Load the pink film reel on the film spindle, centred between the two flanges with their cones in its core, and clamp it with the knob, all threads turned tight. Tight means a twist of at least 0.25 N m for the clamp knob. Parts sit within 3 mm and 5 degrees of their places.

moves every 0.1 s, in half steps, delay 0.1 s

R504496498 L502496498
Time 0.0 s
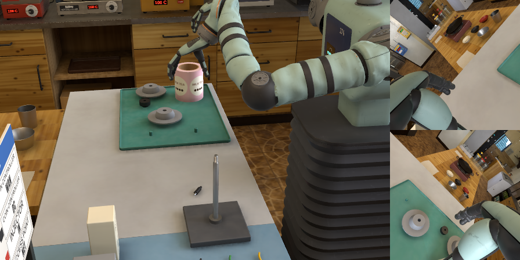C528 R509615650500600500400500491081t513490603i518589604m503590605e596538670 L493621555500600500600500509081t513510603i518411604m503410605e536607491

B501505499
B504517497
L504498492 B507531495
R499492482 B509543494
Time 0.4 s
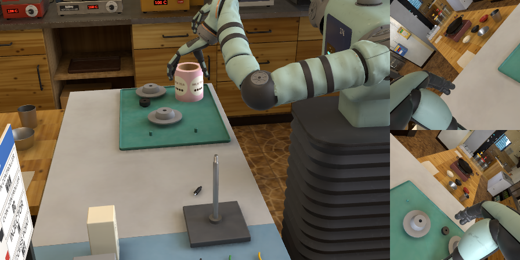C528 R509616647500600499400500492081t513490603i518589604m503590605e596538666 L493621553500600499600500508081t513510603i518411604m503410605e536607488

B510549493
B511549493
B509542494
B506530495
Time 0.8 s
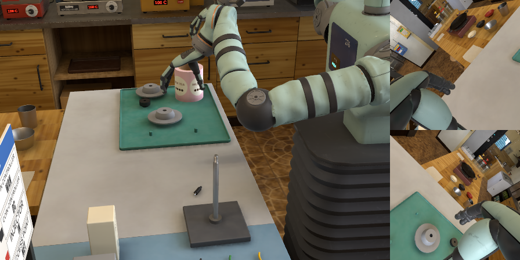C528 R508614622501600501400501494081t513490603i518589604m503590605e595538642 L489621528500600501600499506081t513510603i518411604m503410605e531607465

B503514498
hold
hold
hold
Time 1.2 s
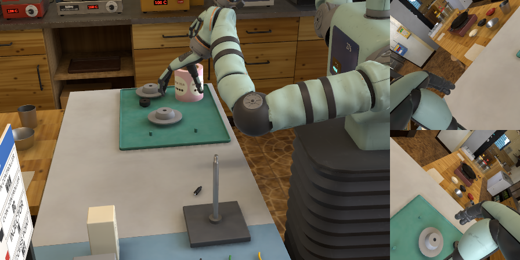C528 R508615621500600500400500495081t513490603i518589604m503590605e595538639 L489621528500600500600500505081t513510603i518411604m503410605e530607462

hold
hold
hold
hold
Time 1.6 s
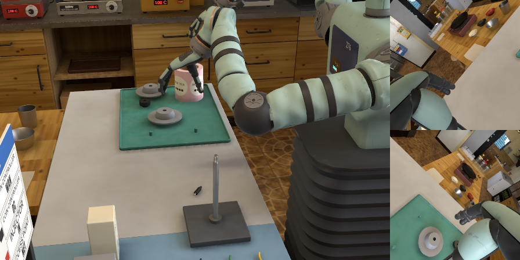C528 R508615620501600500400501495081t513490603i518589604m503590605e595538639 L489621526500600500600500505081t513510603i518411604m503410605e530607462

hold
hold
hold
Re501514514
